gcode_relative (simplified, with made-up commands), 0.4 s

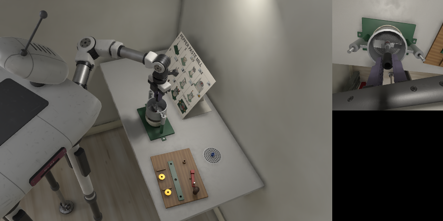R 620 -201 216, 0 0 -100, -27 -96 0, 19. Camera -199 -634 1304, 56 26 -79, 52 -85 9

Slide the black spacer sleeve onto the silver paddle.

G91 G1 X0.6 Y-0.1 Z-18.1 A0.0 B0.0 C0.0 S0.0
